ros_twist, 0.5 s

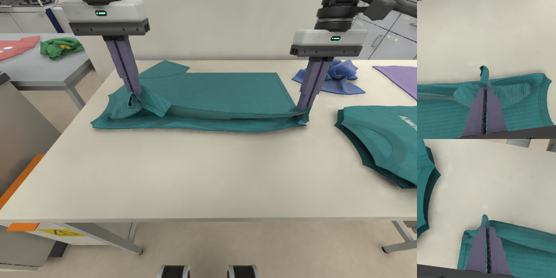R 500 -254 916, -25 0 -97, -2 100 0, 4. L 505 183 961, -7 0 -100, -2 100 0, 4. Base. Head 0 49. Camera 148 0 1180, 66 0 -75, 0 -100 0

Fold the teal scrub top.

right_twist: {linear: {x: -0.075, y: -0.001, z: 0.025}, angular: {x: 0.00, y: 0.01, z: 0.00}}
right_gripper: {position: 0.001}
left_twist: {linear: {x: -0.118, y: -0.001, z: 0.052}, angular: {x: 0.00, y: 0.09, z: 0.00}}
left_gripper: {position: 0.001}
cmd_vel: {linear: {x: 0.000, y: 0.000}, angular: {z: 0.000}}
head: {pan: 0.00, tilt: 0.00}
